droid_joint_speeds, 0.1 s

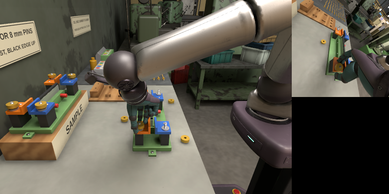R joints -52 46 -49 83 1 83 120, 509 75 92, 0 -1 -100, -38 -92 1, 37, tips 14 21 124, 24 72 126, 6 74 125, -10 41 62, -22 40 56. Torso joints 625. Base. Camera 502 531 408, -3 -90 -44, -100 2 1

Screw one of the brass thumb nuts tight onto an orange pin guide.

[-0.02, -0.11, -0.02, -0.01, -0.07, 0.04, -0.10, 0.60, 0.000, 0.000, 0.000, 0.000, 0.000, 0.000, 0.000, 0.000, 0.000, 0.001, 0.000, 0.012, -0.003, 0.002, 0.015, 0.000, 0.000, 0.000, 0.00]
